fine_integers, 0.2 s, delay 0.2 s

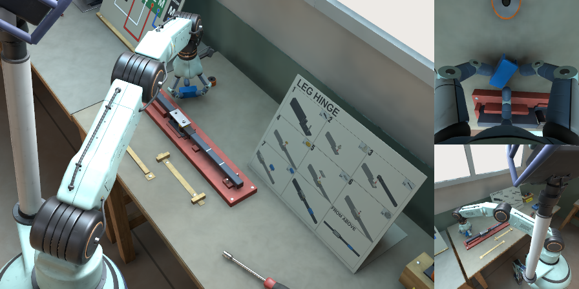R 417 511 858, -1 -1 -100, -21 -98 1, 47, tips 0 -32 132, 27 16 133, -27 16 133. Base. Camera 2 -694 1996, 27 62 -74, 92 -39 1
41694,51138,85804,31162,-3319,-99,4730,0,-3181,13246,2736,1607,13277,-2725,1563,13258,0,0,0

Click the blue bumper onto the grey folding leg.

41696,51148,85057,31173,-3329,-82,4254,0,-2781,13246,2336,1307,13277,-2325,1363,13258,-1,2,0
